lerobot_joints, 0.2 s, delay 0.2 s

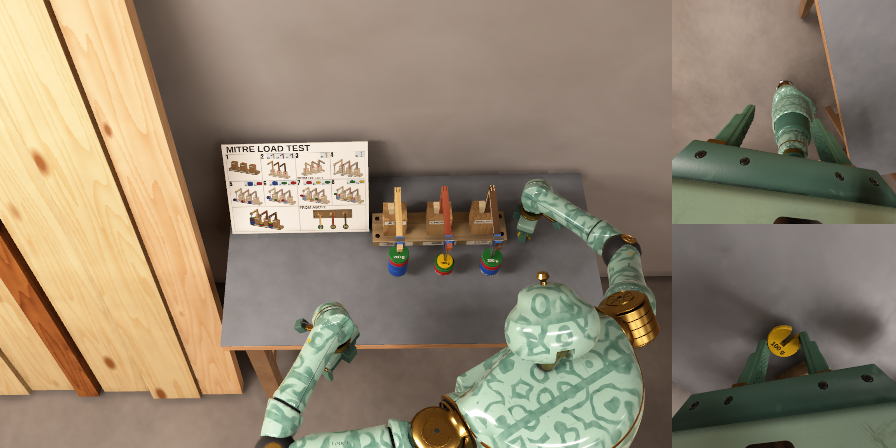R joints 43 42 -49 63 84 -91 2, 486 -412 28, -1 -1 -100, -59 81 -1, 43. L joints 93 71 -86 130 135 -118 -58, 332 300 312, -7 1 -100, 41 -91 -4, 78. Torso joints 422. Base. Camera -175 514 1961, 44 -21 -87, -50 -87 -5
{"right_j1.pos": 42.5, "right_j2.pos": 42.4, "right_j3.pos": -48.7, "right_j4.pos": 62.6, "right_j5.pos": 83.8, "right_j6.pos": -91.0, "right_j7.pos": 1.6, "right_grip.pos": 39, "left_j1.pos": 93.3, "left_j2.pos": 71.4, "left_j3.pos": -85.7, "left_j4.pos": 129.7, "left_j5.pos": 135.1, "left_j6.pos": -117.6, "left_j7.pos": -57.5, "left_grip.pos": 71, "t1.pos": 421.6, "forward.pos": 0.0, "left.pos": 0.0, "turn_left.pos": 0.0}

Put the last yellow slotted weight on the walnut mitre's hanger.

{"right_j1.pos": 39.6, "right_j2.pos": 55.8, "right_j3.pos": -48.5, "right_j4.pos": 89.5, "right_j5.pos": 94.2, "right_j6.pos": -102.0, "right_j7.pos": -6.6, "right_grip.pos": 30, "left_j1.pos": 93.3, "left_j2.pos": 71.4, "left_j3.pos": -85.7, "left_j4.pos": 129.7, "left_j5.pos": 135.1, "left_j6.pos": -117.6, "left_j7.pos": -57.6, "left_grip.pos": 71, "t1.pos": 421.7, "forward.pos": 0.0, "left.pos": 0.0, "turn_left.pos": 0.0}
